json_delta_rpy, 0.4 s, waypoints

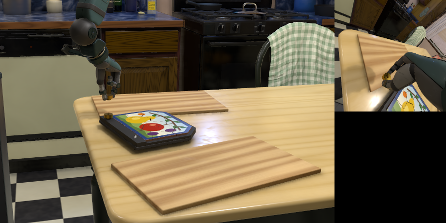R 241 263 819, 0 0 -100, 61 79 0, 10, tips 15 29 124, 16 63 125, 6 44 63. Base. Camera 409 -1138 1198, 1 96 -29, 100 0 2

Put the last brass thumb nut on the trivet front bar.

{"arm": {"position": {"x": 53.0, "y": -141.6, "z": -0.5}, "rotation": {"roll": -0.3, "pitch": -0.4, "yaw": -28.2}, "grip": 0.00, "thumb": {"thumb_x": -0.1, "thumb_y": 9.6, "thumb_z": -2.3}, "index": {"index_x": 0.8, "index_y": -8.9, "index_z": -2.4}, "middle": {"middle_x": 0.0, "middle_y": 0.0, "middle_z": -0.1}}, "base": {"forward": -0.1, "left": 0.0, "turn_left": 0.0}}
